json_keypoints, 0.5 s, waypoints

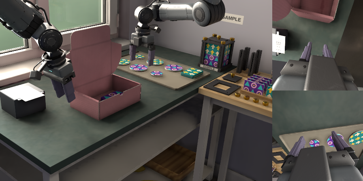R 304 -303 839, 0 1 -100, 100 1 0, 94. L 192 223 871, 1 -26 -97, -100 -1 0, 40. Base. Camera -605 844 1330, 58 -71 -40, -76 -64 4
{"right": {"points": [304.2, -304.6, 959.4, 246.9, -303.9, 839.5, 360.9, -303.0, 839.2]}, "left": {"points": [191.3, 253.8, 986.4, 162.0, 222.1, 870.5, 222.3, 222.9, 870.7]}, "base": [0.0, 0.0, 0.000]}

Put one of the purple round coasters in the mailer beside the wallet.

{"right": {"points": [383.8, -383.3, 937.3, 331.0, -383.6, 815.4, 444.9, -382.8, 819.4]}, "left": {"points": [191.6, 253.4, 986.4, 162.2, 221.6, 870.5, 222.6, 222.4, 870.7]}, "base": [-0.1, 0.0, 0.000]}
